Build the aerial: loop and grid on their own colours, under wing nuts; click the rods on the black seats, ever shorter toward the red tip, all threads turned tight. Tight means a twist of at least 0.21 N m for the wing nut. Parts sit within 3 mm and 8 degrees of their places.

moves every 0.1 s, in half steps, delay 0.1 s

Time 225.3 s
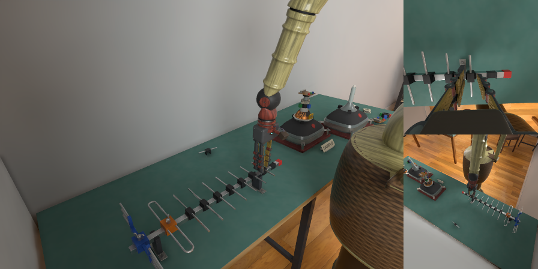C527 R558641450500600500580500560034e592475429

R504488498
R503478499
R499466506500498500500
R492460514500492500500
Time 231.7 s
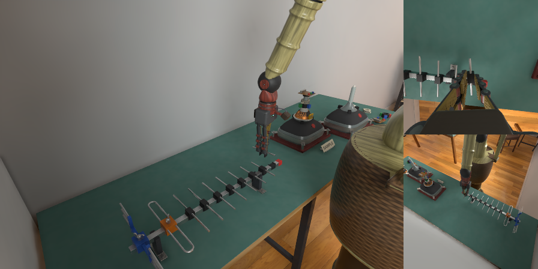C527 R565631463500600500573500569019e601468433

R538516469500520500500
R522520483498510499500
R509514494498506499500
R504508498
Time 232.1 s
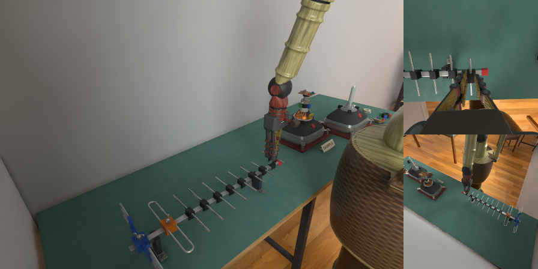C527 R570635459501600500580500560019e601469433

hold
hold
hold
hold
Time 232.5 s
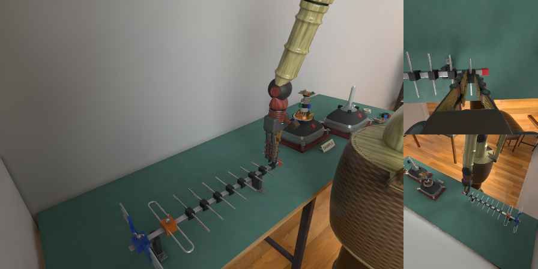C527 R570636458501600500580500560019e601469433

R501504503
R501510505499498502500
R502512504
R502512501
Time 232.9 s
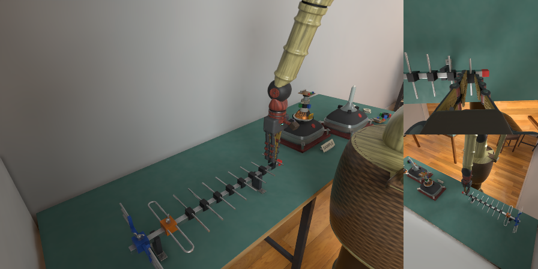C527 R570638459500600499579500561019e600471435

R503514499
R503516499502500501500
R503524499
R502520501
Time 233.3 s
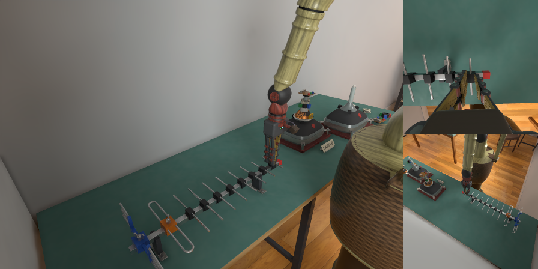C527 R570642459500600500580500561019e598474436

R502520501
R502526501
R502528501
hold
